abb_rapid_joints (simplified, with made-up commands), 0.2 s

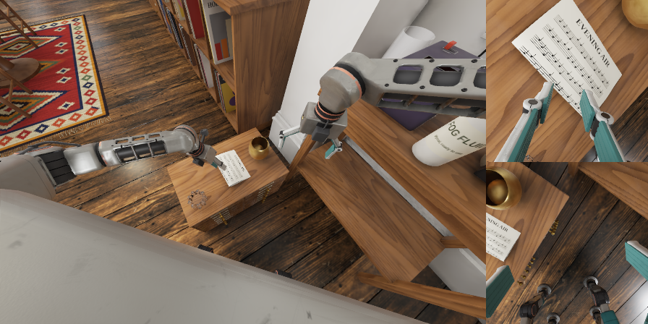R joints 129 24 -107 100 -115 88 -130, 622 -105 647, 0 0 -100, 0 -100 0, 144. L joints 67 46 -66 99 74 -66 57, 590 222 415, 16 -32 -94, -15 -94 29, 40. Torso joints 81. Camera 286 17 1122, 45 12 -89, 27 -96 0
T_ROB_R: MoveAbsJ [128.5,23.9,-107.4,100.0,-114.7,88.0,-130.4], v10, fine, tool0;
T_ROB_R: g_MoveTo 143.9;
T_ROB_L: MoveAbsJ [66.5,46.2,-65.5,98.8,73.6,-65.8,57.2], v10, fine, tool0;
T_ROB_L: g_MoveTo 39.7;
Set_torso [81.4];

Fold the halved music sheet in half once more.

T_ROB_R: MoveAbsJ [128.5,24.0,-107.3,99.9,-114.6,88.0,-130.5], v10, fine, tool0;
T_ROB_L: MoveAbsJ [71.1,42.9,-68.7,95.9,77.3,-74.2,51.1], v100, fine, tool0;
